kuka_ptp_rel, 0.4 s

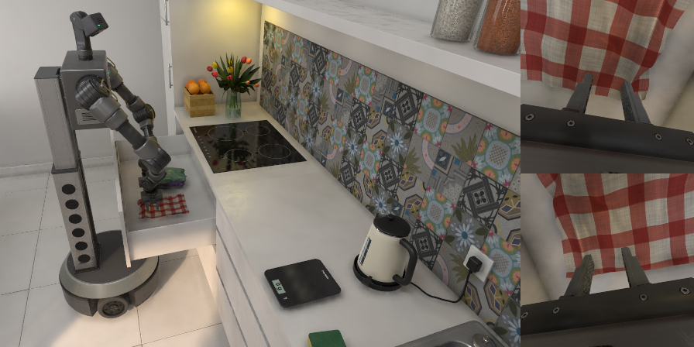R joints 40 12 -119 75 -26 -29 49, 272 -66 47, -1 22 -98, 100 4 0, 41. L joints 37 9 -112 72 -36 -36 54, 271 62 45, 0 -10 -99, -100 -4 1, 41. Torso joints 833. Base. Camera 202 -1917 1323, 31 81 -50, 94 -32 6

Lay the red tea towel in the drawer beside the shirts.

R: PTP_REL {A1 1.36, A2 -1.51, A3 1.68, A4 -4.29, A5 -2.94, A6 3.10, A7 -0.30}
R: GRIP(47.5)
L: PTP_REL {A1 1.50, A2 -1.24, A3 1.17, A4 -4.45, A5 -1.72, A6 3.24, A7 -1.22}
L: GRIP(47.4)
